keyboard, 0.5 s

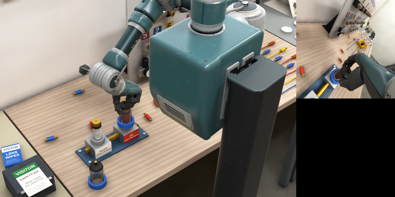R -72 997 1183, 1 100 1, 58 -1 81, 35, tips 14 20 124, 24 70 125, 5 71 124, -10 43 56, -22 42 51. Base. Camera 1136, 0 63 78, 100 -1 0

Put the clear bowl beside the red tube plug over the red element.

> r13 w1 x15 thumb 1 4 -2 index -1 -2 -1 middle -1 -3 -1
